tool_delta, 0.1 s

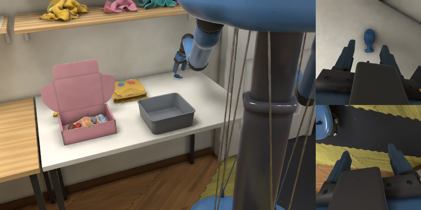R 669 841 1523, 0 100 0, 18 0 98, 81. L 110 744 1819, -22 93 30, 81 0 59, 55. Base. Camera 1584, -1 48 88, 100 3 0

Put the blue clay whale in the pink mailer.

R500500500500500500500 L502501520502500495496
